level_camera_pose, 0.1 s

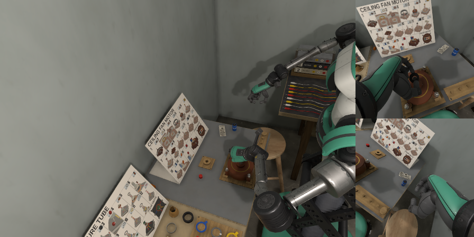R 313 1047 1126, -3 98 -17, -97 1 24, 10, tips 17 29 107, 18 65 108, 6 43 74, -10 40 66, -21 39 60. L 172 1101 823, 23 89 39, 92 -6 -40, 14, tips 17 -26 107, 17 -66 108, 6 -45 63, -10 -43 56, -22 -42 51. Base. Camera 1235, -9 70 71, 99 13 0
R578762532497598483403501524010t500500500i500500500m500500500r500500500l500500500 L543775456523589539592494460014t500500500i500500500m500500500r500500500l500500500 B500500500

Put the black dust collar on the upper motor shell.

Rr500500499 L543777456523589539592494460000t500495498i501506497
